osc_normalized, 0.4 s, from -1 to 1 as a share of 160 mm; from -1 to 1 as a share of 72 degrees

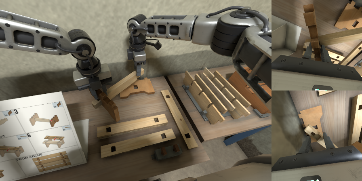R 554 -119 154, 0 0 -100, -100 1 0, 42. L 423 60 172, 0 -1 -100, 19 -98 1, 27. Base. Head -12 50. Camera 116 -16 535, 63 -13 -77, -21 -98 0

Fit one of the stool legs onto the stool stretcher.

[0.000, 0.000, 0.000, 0.000, 0.000, 0.000, 0.24, 0.014, 0.009, 0.001, 0.004, 0.002, 0.195, 1.00, 0.000, 0.000, 0.000, 0.000, 0.000]
